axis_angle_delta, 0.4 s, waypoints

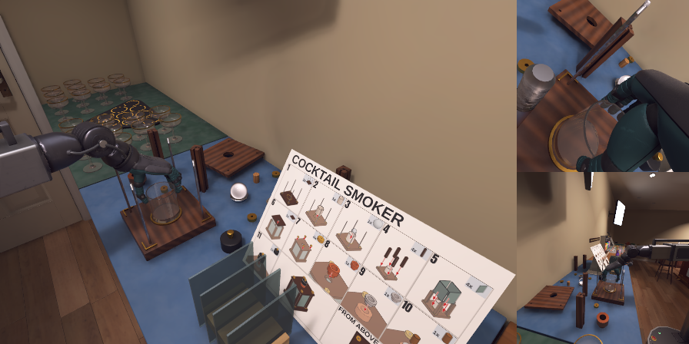R 726 -48 968, -2 -5 -100, 99 -15 -1, 69, tips 15 6 123, 21 90 123, 4 90 123, -12 86 120, -28 87 105. Base. Camera 393 -652 1457, 65 51 -56, 61 -79 -2

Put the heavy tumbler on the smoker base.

position: 0.0 0.0 -0.2; gripper: 6.4; thumb: 0.0 0.0 0.0; index: 0.0 0.0 0.0; middle: 0.0 0.0 0.0
base: 0.0 0.0 0.0
